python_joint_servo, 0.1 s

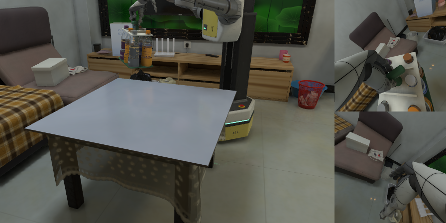R joints 53 111 -27 144 88 -99 104, 433 -440 905, 0 0 -100, 63 -78 0, 99, tips 9 -6 134, 25 109 135, 7 108 135, -11 109 131. L joints 95 41 -70 106 82 -61 35, 623 -77 847, 0 0 -100, -57 82 0, 13, tips 16 -37 134, 26 -66 135, 6 -66 134, -11 -47 60. Torso joints 424. Base. Camera 1048 1734 1022, -30 -86 -40, -94 33 0
right.servo_j([0.926, 1.940, -0.463, 2.521, 1.527, -1.727, 1.820])
right.gripper.move(0.099)
right.move_thumb(0.009, -0.006, 0.134)
right.move_index(0.025, 0.109, 0.135)
right.move_middle(0.007, 0.108, 0.135)
right.move_ring(-0.011, 0.109, 0.131)
left.servo_j([1.652, 0.716, -1.220, 1.856, 1.428, -1.064, 0.607])
left.gripper.move(0.013)
left.move_thumb(0.016, -0.037, 0.134)
left.move_index(0.026, -0.066, 0.135)
left.move_middle(0.006, -0.066, 0.134)
left.move_ring(-0.011, -0.047, 0.060)
torso.move(0.424)
base.move(0.000, 0.000, 0.000)

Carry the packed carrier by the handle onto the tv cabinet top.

right.servo_j([0.924, 1.946, -0.464, 2.523, 1.528, -1.720, 1.820])
right.move_middle(0.007, 0.109, 0.135)
left.servo_j([1.658, 0.715, -1.217, 1.853, 1.439, -1.071, 0.605])
left.gripper.move(0.000)
left.move_thumb(0.019, -0.075, 0.115)
left.move_index(0.022, -0.045, 0.126)
left.move_middle(0.006, -0.052, 0.128)
base.move(-0.005, -0.027, -0.110)
